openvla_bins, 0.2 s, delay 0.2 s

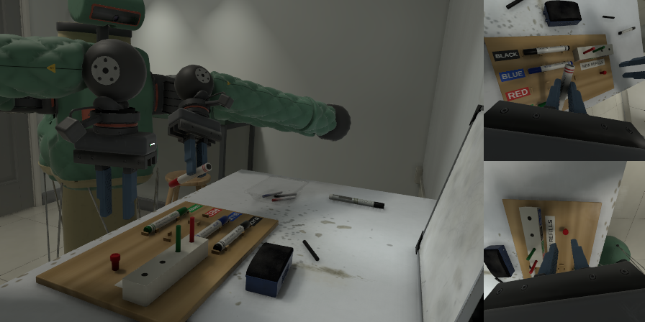R -193 75 573, -5 98 21, -99 -9 14, 26. L -94 19 765, 7 93 -37, -72 -21 -66, 15. Base. Camera 320, 5 -98 -22

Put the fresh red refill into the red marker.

163 128 143 129 112 125 61 100 137 97 82 162 97 1 128 128 128
